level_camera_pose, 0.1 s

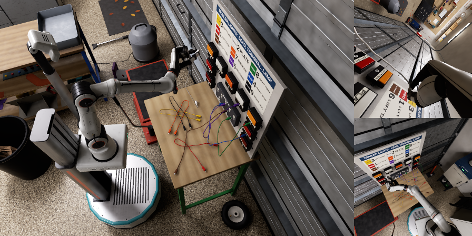R 48 1056 1100, 88 -5 47, -47 0 88, 0, tips 21 54 176, 23 82 179, 9 65 89, -15 62 79, -31 60 72. Base. Camera 1564, -5 85 53, 100 5 0
R512764525588495547453500588000t500500500i500500500m500500500r500500500l500500500 B500500500

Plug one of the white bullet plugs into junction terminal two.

R505775521589501546454500589000t503522492i503478492
